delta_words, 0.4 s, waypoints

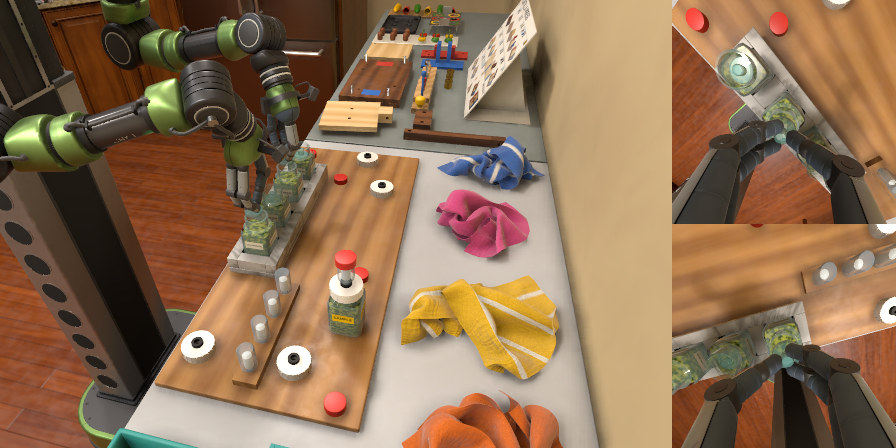R -168 496 693, -2 100 -5, -41 -5 -91, 2, tips 0 -10 145, 12 10 146, -12 10 146. L -121 495 862, -2 100 4, 51 5 -86, 2, tips 0 10 145, 12 -9 146, -12 -10 146. Base. Camera 650, -2 63 78, 100 3 0

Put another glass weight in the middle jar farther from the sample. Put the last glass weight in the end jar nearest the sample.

R right 2 down 7 away 1 tipleft 1 close 2t500507497i500494498m500494498 L left 1 down 8 near 1 close 2t500494497i500506497m500506498 B500500500
